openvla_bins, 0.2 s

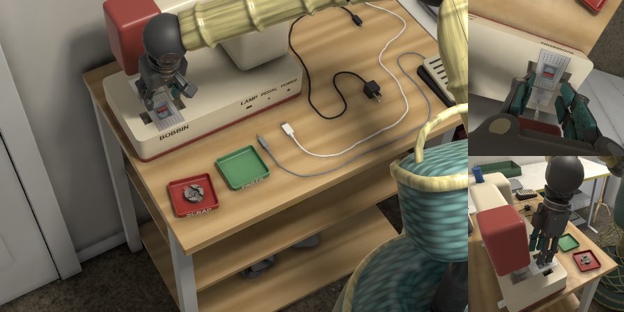R -153 -132 1603, -14 34 93, -87 40 -28, 48. Camera 1351, -1 -59 -81

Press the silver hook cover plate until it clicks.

136 130 106 121 131 126 150
